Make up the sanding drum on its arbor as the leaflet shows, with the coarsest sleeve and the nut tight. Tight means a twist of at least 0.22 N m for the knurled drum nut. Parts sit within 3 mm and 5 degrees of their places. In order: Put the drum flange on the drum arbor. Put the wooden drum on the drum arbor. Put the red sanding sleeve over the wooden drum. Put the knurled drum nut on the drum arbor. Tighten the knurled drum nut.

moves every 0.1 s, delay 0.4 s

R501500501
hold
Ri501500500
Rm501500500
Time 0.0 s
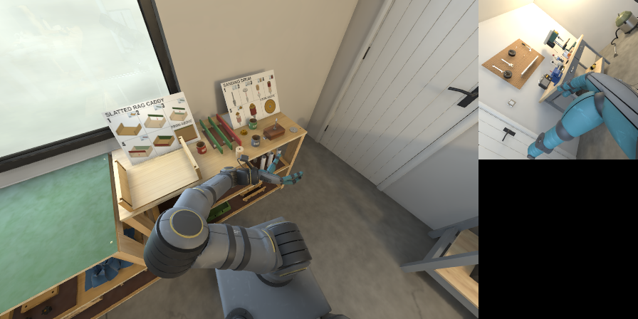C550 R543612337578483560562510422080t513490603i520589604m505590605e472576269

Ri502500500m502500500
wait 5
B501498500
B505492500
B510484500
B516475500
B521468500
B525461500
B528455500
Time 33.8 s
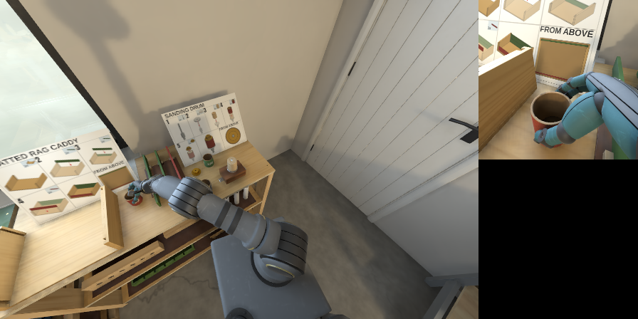C550 R377669341443573462444500583055t513505604i520574605m505572605e471591300

Rt501509500i500498500m500496500
Rt501516499i499495500m500493499
Rt501518498i499492499m500492498
hold
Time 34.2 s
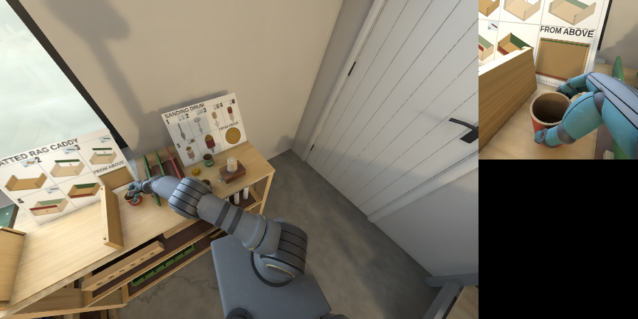C550 R376669341443573462444500583052t513505604i520569605m505571605e471591300

Rt500517498i499490499m500490498
hold
R501497501
R503490501
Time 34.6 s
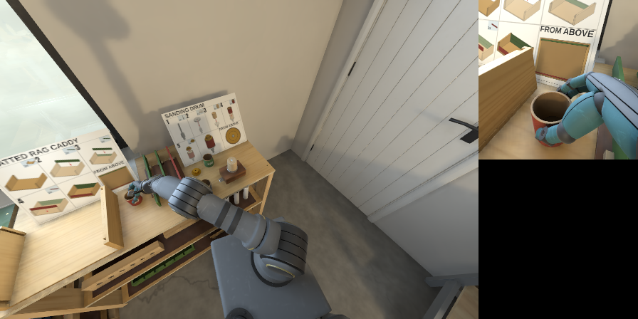C550 R376669341443573462444500583048t513508604i520569605m505569605e471591300

R506480502
R517468506500501500500
R528458510500502499500e517459494
R542454514500503499500e523452493
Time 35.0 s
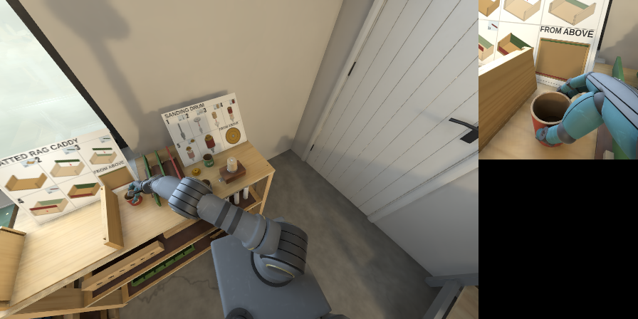C550 R377669341443573462444500583048t512508604i520568605m506569605e471591300

R552456517499503499500e528451493
R560460519499503500500
R564465521499503500500
R567469521500504500500
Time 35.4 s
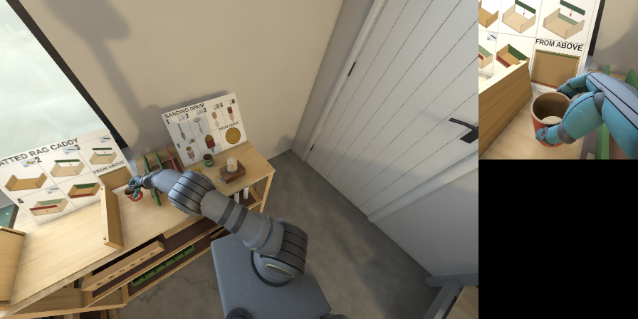C550 R382659343443573463446500584048t512508604i520568605m506569605e474583300

R568473522500504500500
R569476522500504499500
R570478523499503499500
R571480523499503499500e532479498
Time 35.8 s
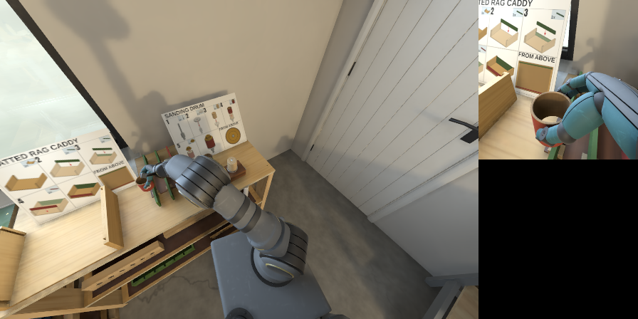C550 R399647349441573465449500586048t512508604i520568605m506569605e483568298

R571481524499504500500
R571483523500504500500
R572485524500504500500
R572487524500504499500
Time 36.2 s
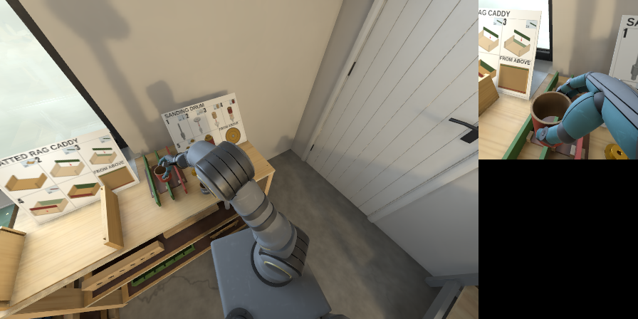C550 R418640355440573468453500588048t512508604i520568605m506569605e495558298

R572488524499504499500
R571490524499504500500
R572492524499504500500t502517498m499491499
R572494524500504500500
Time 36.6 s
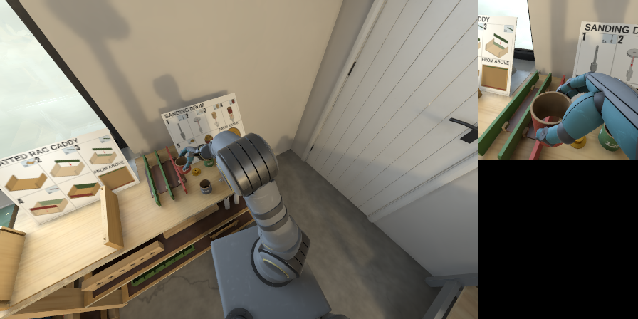C550 R440634363438573470457500590048t512508604i520568605m506569605e504553297

R572496523500504500500
R569501522500504499500e505506517
R563505521500504499500
R548509516
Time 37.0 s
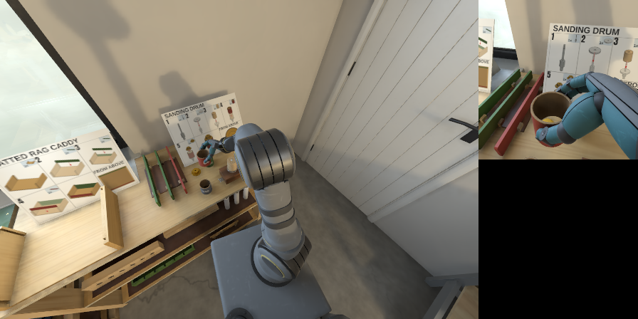C550 R465631371437573473461500592048t513508604i520568605m505569605e511551298

R533512511500502500500
R518510506
hold
hold
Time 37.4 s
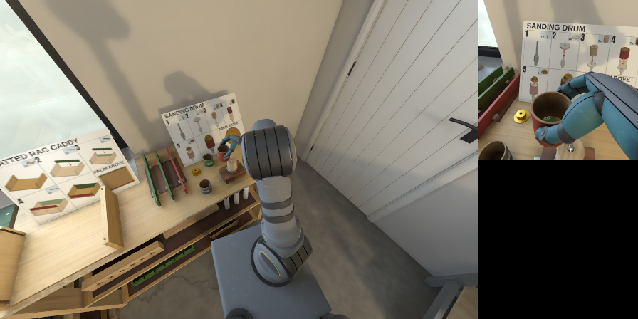C550 R483631378437573476465500594048t513508604i520568605m505569605e514552303

Rt500518498
hold
hold
R501501500
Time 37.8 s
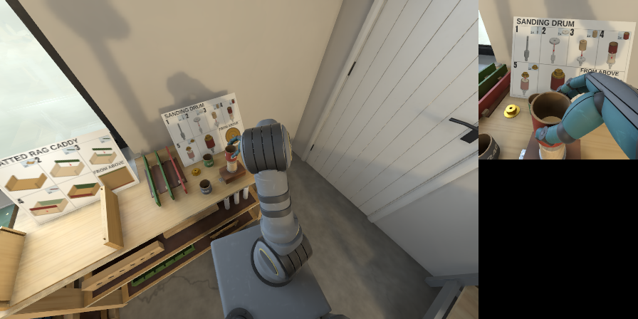C550 R492634380436573477466500594048t513508604i520568605m505569605e514554308

R501503500
R501505500501500500500
R501506500
R501507499502500500500
R501507499
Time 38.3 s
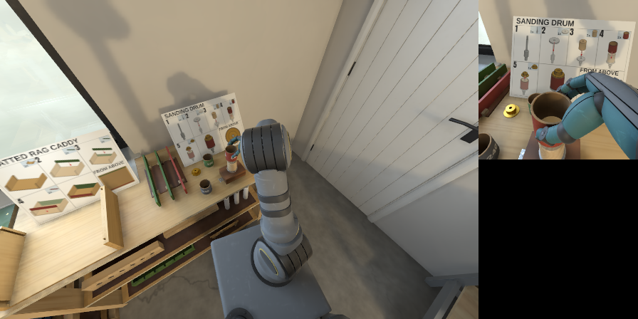C550 R492634380436573477466500594048t513508604i520568605m505569605e514554308

R500507499502500499500
R500507500
R500507500
R501507500
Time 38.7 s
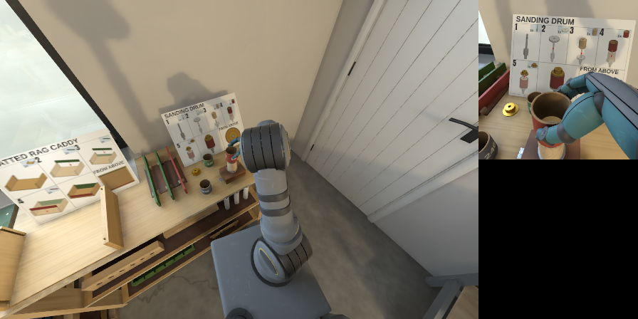C550 R492636380436574478466499594048t513508604i520568605m505569605e513555309

R501507500t499517498m501492498
R501507500
R500506500
hold
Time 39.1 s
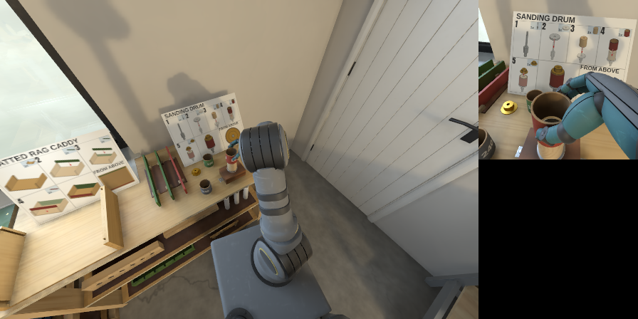C550 R492638380437575479466498594048t513508604i520568605m505569605e513555309

hold
hold
R501500501t502517498
hold
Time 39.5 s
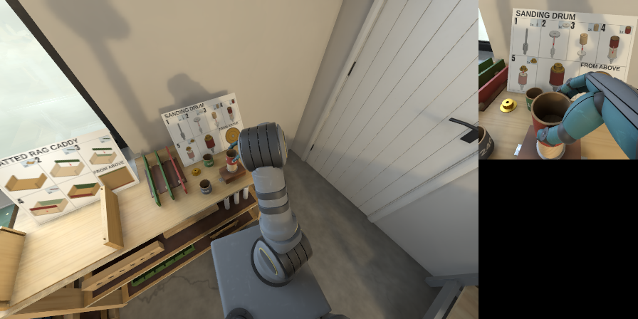C550 R492640380437575479466498594048t511508604i520568605m506569605e513556311

hold
R500506500
R500513500
R500522500
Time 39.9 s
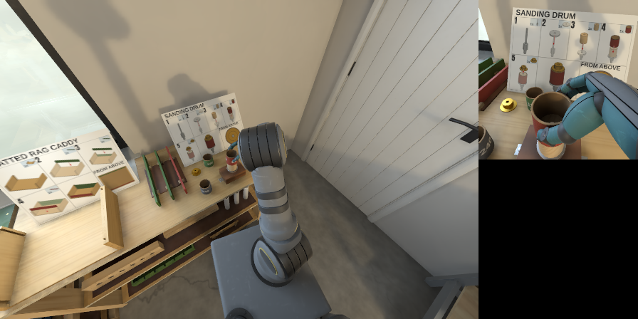C550 R492641380437575479466498594048t511508604i520568605m506569605e513557311

R500528501
R500529501
R500525501
R501518500
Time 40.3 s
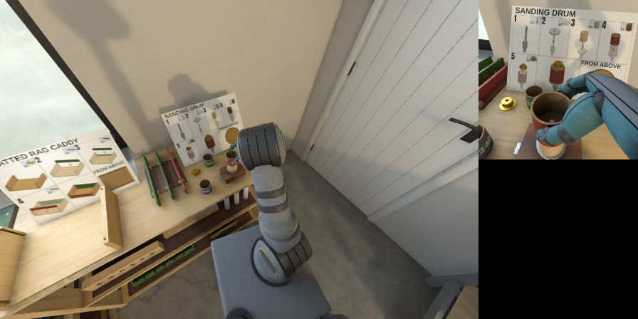C550 R492643380437575479466498594048t512508604i520568605m506569605e512557312

R500512500
hold
hold
hold
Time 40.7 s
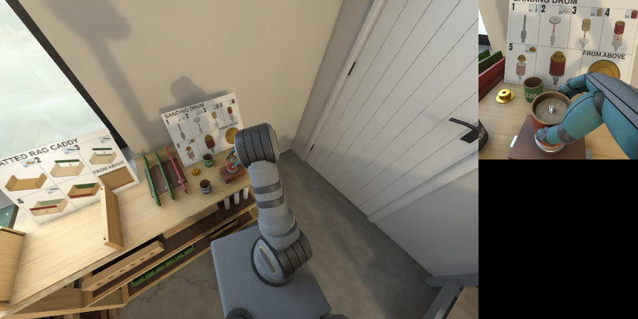C550 R492652380437574479466498594048t512508604i520568605m506569605e511562317

hold
R501500501500499500500t501509500i500496500m500496500
R501500501500498500500t499500500i500499500m500499500
Rt500499500i500501500m500501500
R500500500t500499500i500502500m500502500
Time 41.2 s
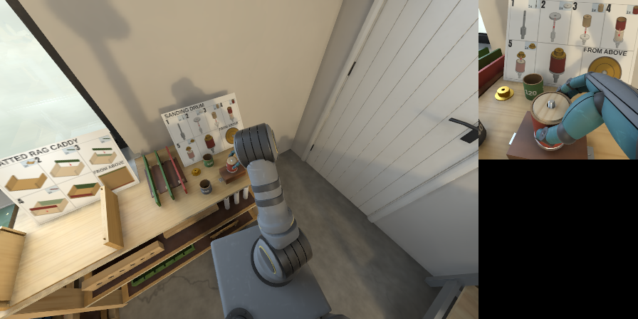C550 R492654380437575479466498594048t513508604i520568605m506569605e510563319

Rt500499500i500502500m500502500
Rt500498500i500503500m500503500
Rt500493500i500508500m500508500
Rt500492500i500510500m500509500
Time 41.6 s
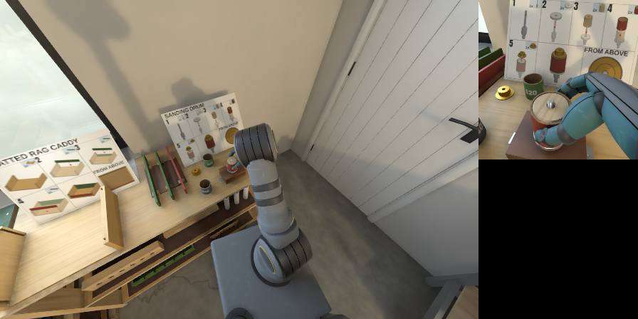C550 R492654380437575478465498594051t513506604i520569605m506570605e510564319

Rt500494500
Rt500498500
R500498500
R498491500501499500500
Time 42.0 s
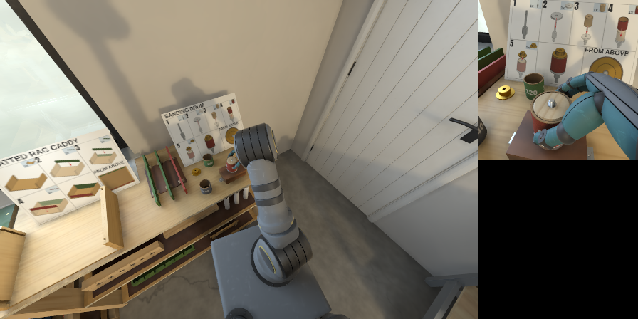C550 R492654380437575478465498594062t513501605i520576606m506576606e510564319

R495483501502497499500
R486477501504492496500
R478475502507488494500
R469480502509484492500
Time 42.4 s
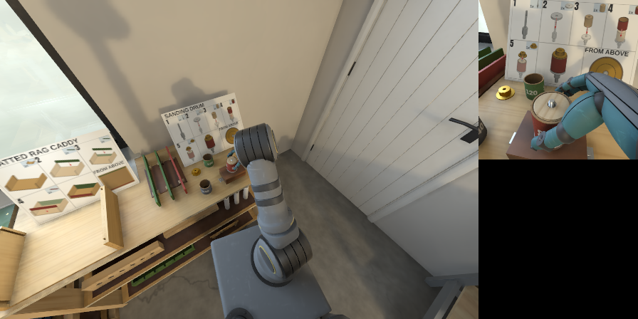C550 R492654380437575478465498594071t513497605i520581605m506581605e510564319

R465485502511482491500t500503500i500498500m499497500
R463492502511481490500t500508500i500492500m499492500e485501493
R462496502512480490500t500503500i500499500m500499500
R462501502512480490500t500516500i499493500m500493499
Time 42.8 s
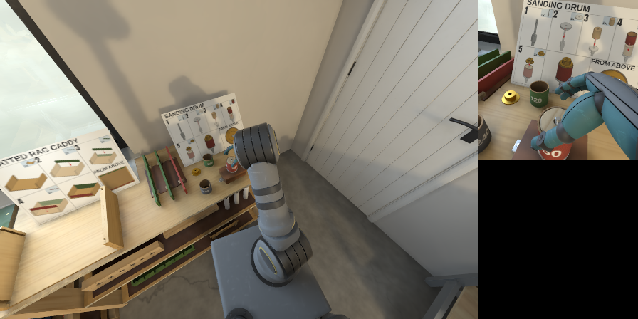C550 R488647380442578477457495590071t513498605i520581605m506581605e510561315

R462504502512480490500t500503500i500497500m500496500
R462507502512481490500t500503500i500496500m500495500
R462509502512481490500t500500499i500499500m500499500
R462511502512481490500t501516498i499493500m500493499
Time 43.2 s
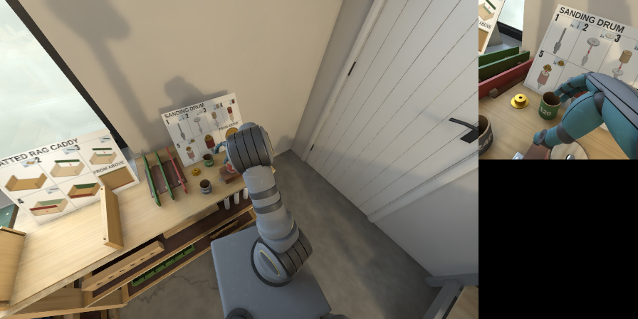C550 R478645381454586476441491580061t513503605i520577606m505576605e506560313

R462513502512481490500t500499500i500499500m500499500
R462516501512481490500i500499499
R462518501512481490500i500501500
R462523501512481490500
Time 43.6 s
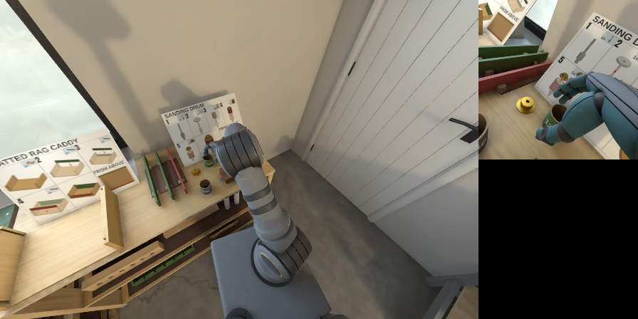C550 R467647381469593479424489564051t513509605i520573606m505571605e501563313

R462527501511481490500t500499500
R465534501511482490500
R469538500510484491500
R478536500507488494500
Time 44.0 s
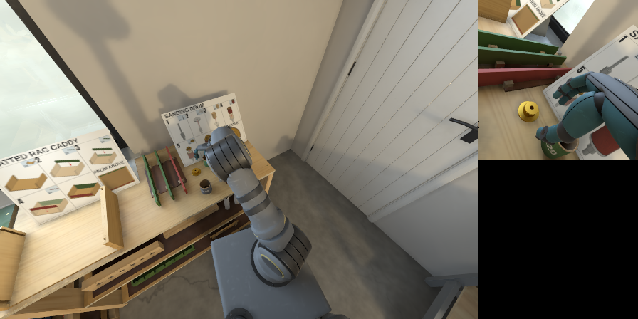C550 R454653382485598488410492543049t513509605i520571605m505570605e495568313

R486529500
R494518500502496499500
hold
hold
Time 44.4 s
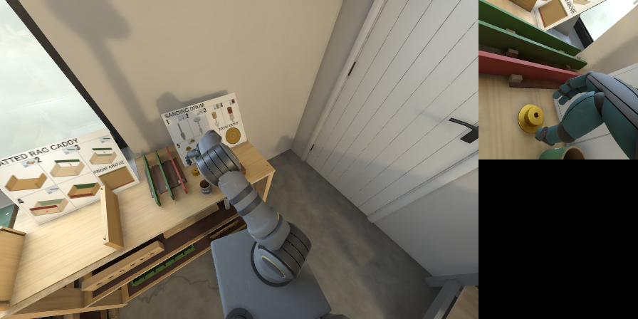C550 R443663383498600497403498524050t513508605i520571606m505570605e489576315

hold
hold
R501506500501501500500t500501500
R501512500t500505500i500498500m500498500
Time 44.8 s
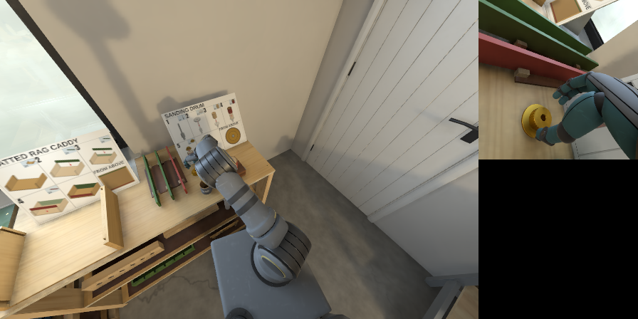C550 R441669383500600500402500519050t513508605i520571606m505570605e486582317

R501517500t500502500
R502516501t500504500i500496500m500495500
R501511501t500504500i500496500m500495500
Rt500504500i500495500m500495500
R501502500t500504500i500495500m500495500
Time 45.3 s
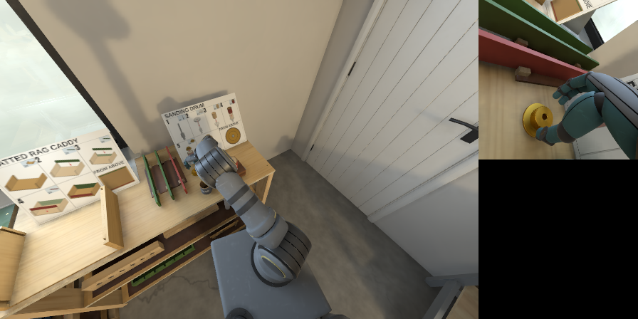C550 R441671383500600500402500519048t513509605i520570606m505570605e486582317

Rt500504500i500494500m500495500
Rt500504500i500494500m500495500
Rt500505500i500494500m500495500
Rt499500500i500494500m500495500
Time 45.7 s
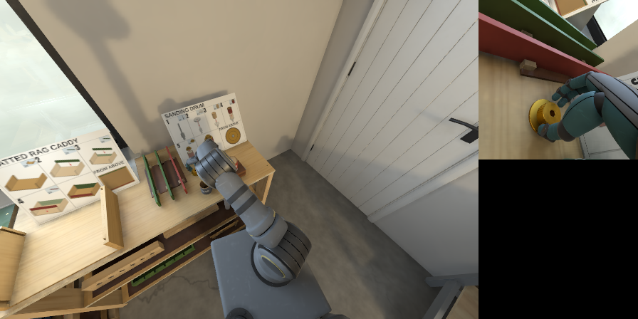C550 R441675383500600500402500520038t513514605i520565606m505564605e486584318

Rt500499500m500495500
Rt500503499i500498499m500499499
Rt501510498i500497499m500499499
Rt501515497i500495498m500497498
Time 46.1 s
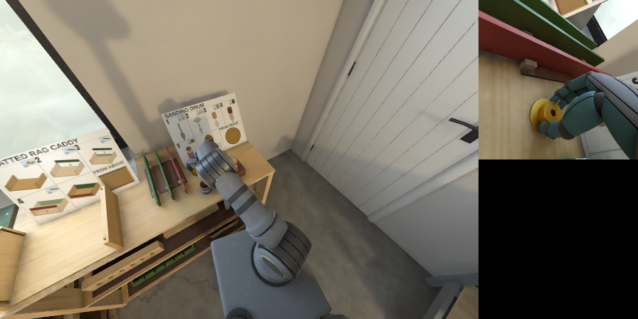C550 R441675383500600501402500520028t513517605i520558606m505558605e486584318

Rt501515497i499494498m500495498
R501498500i499493498
R502490500
R505480500500497500500
R513465499500492500500
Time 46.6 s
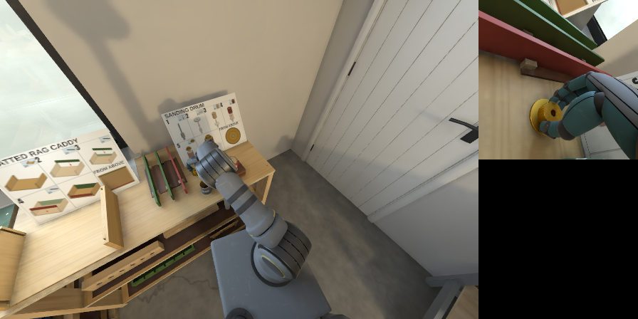C550 R441675383500600501402500520025t513518604i520557606m505556605e486584318

R523454499500485500500
R532451498500480500500
R537453498500476499500
R540458497499475499500
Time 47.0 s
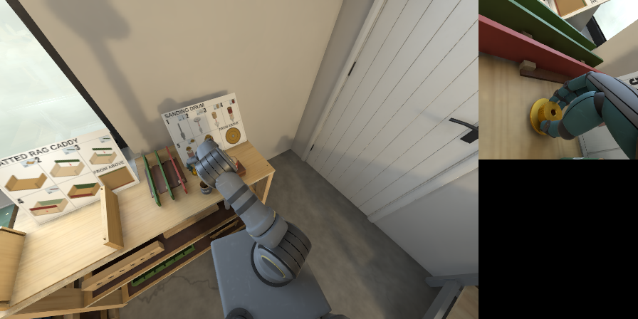C550 R441674383500600501402500519025t513519604i520557605m505556605e486583318

R541462497499474499500
R541466497499474500500
R541469498499473500500
R541472498499473500500
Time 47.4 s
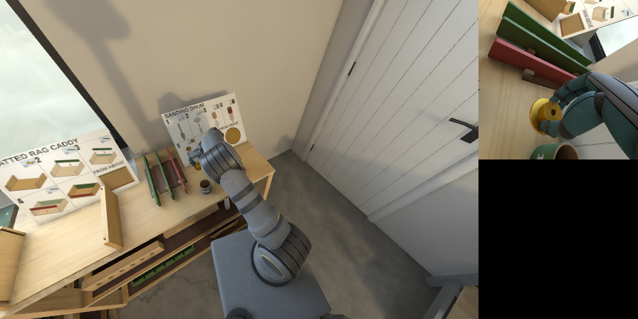C550 R449660382500600501400500501025t513519604i520557605m505556605e491576317

R541474498499473500500
R541477497499474500500
R541479497500474500500
R541482497500474500500
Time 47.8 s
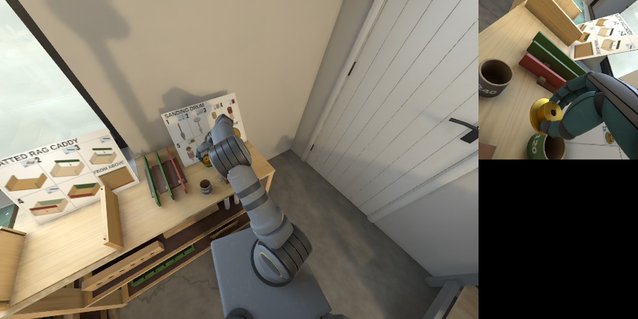C550 R460650381500600501403500477025t513519604i520557605m505556605e496573319

R540484497500473500500
R539490498499474499500
R536495498499476499500
R528503498499482499500
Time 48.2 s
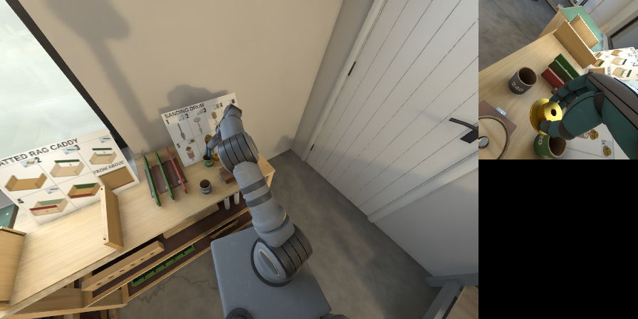C550 R474641380500600500415500447025t513519604i520557605m505556605e501572322

R520508498500487500500
R511508499t502513497
hold
R502502500
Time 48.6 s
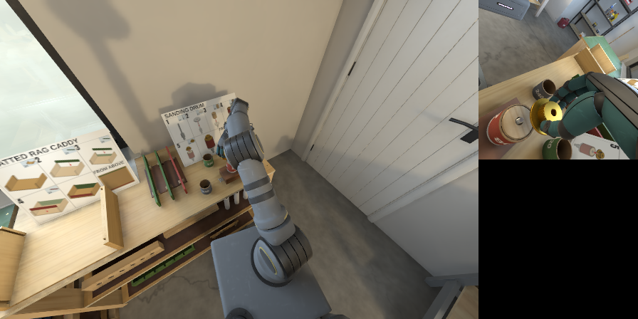C550 R486638380500600500433500426025t513519604i520557605m505556605e504574325

hold
hold
hold
hold
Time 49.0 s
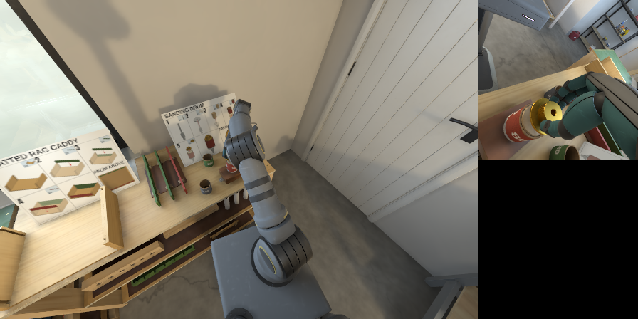C550 R491640379500600500442500419025t513519604i520557605m505556605e505575327

R501501500
R501503500
R501505500
R501506500
R501506500
R501506500
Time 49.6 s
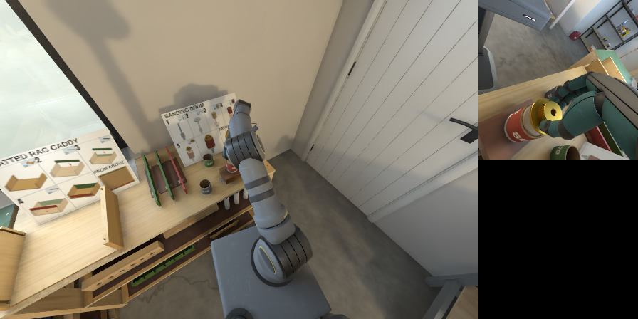C550 R491640379500600500442500418025t513519604i520557605m505556605e505575327

R501506500
R501506500
R501506500
R501506500
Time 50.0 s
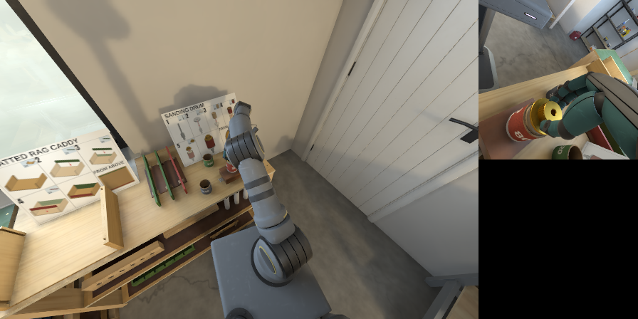C550 R491642379500600500442500418025t513519604i520557605m505556605e505576327

R501499500
hold
hold
hold
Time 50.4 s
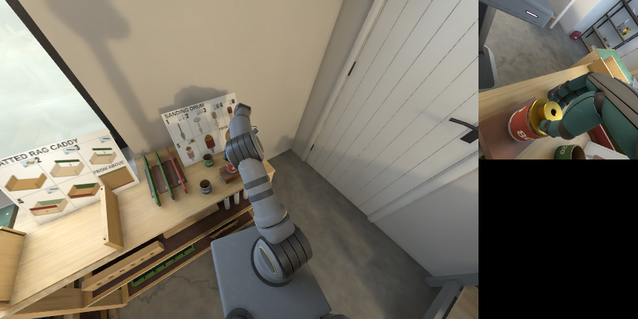C550 R491644379500600500442500418025t513519604i520557605m505556605e505577327

hold
hold
R500499501500523500500
R500499501500546500500
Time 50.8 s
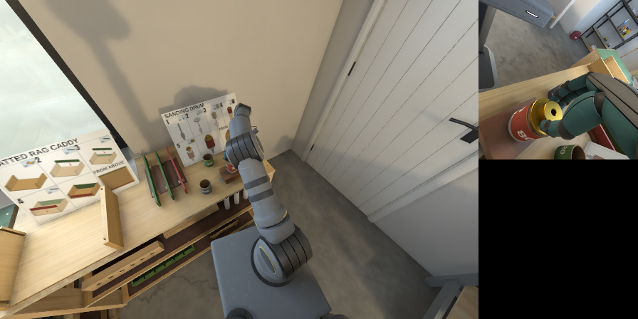C550 R491644379500600500442500418025t513519604i520557605m505556605e505577327

R500499501500565500500
R500499500500573500500
R500499500500575500500
R500499500500576501500
R500499500500576501500
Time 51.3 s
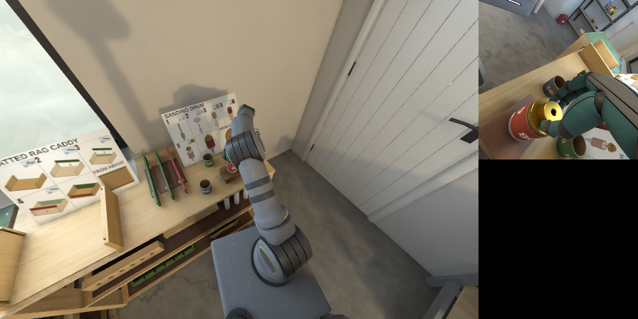C550 R491644379500600500428500430025t513519604i521557605m505556605e505574325

R501498500500576501500
R501498500499576500500
R501499500499576500500
R501501499500573500500e478495459
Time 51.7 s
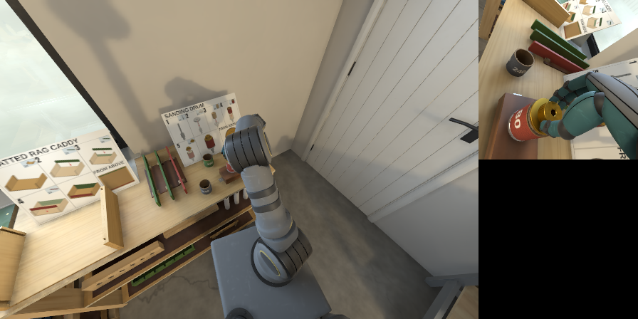C550 R491644380501600500401501513025t513519604i521556605m505556605e506561314

R501502500501570500500
R499500501502553499500t504513497i498492498
R498498502503532499500
R498498502
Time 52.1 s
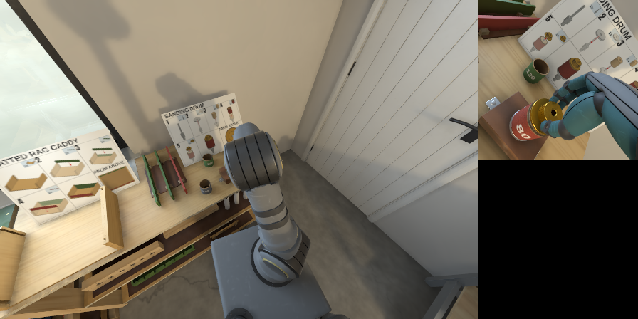C550 R491644380501600498443502582025t512519604i521556605m505556605e507552299

hold
hold
hold
Rt502511498i499492498
